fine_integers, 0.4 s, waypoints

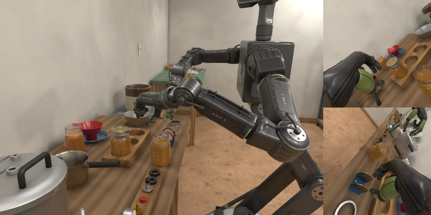R 404 37 139, 18 1 -98, 1 100 1, 30, tips 15 24 125, 24 69 125, 7 69 125, -10 40 66, -21 39 60. L 443 363 226, 41 -24 -88, -77 43 -47, 28, tips 15 -25 125, 24 -69 125, 6 -69 125, -10 -40 66, -22 -39 60. Base. Camera 231 1159 500, 18 -94 -27, -98 -19 1
40367,3715,13940,137,29645,124,3047,1498,2399,12453,2369,6950,12536,653,6942,12545,-987,4006,6588,-2098,3907,5968,44296,36302,22641,-14324,24480,-6259,2812,1503,-2545,12454,2415,-6860,12543,574,-6855,12477,-978,-3989,6623,-2159,-3932,5969,0,0,0

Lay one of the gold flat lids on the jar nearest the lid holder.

40348,3706,12979,196,29651,94,2871,1498,2599,12453,2297,6950,12558,653,6842,12545,-991,4011,6562,-2069,3907,5969,44309,36295,22639,-14320,24478,-6259,2833,1501,-2484,12454,2413,-6865,12542,571,-6859,12474,-982,-4001,6556,-2142,-3941,5967,3,1,2
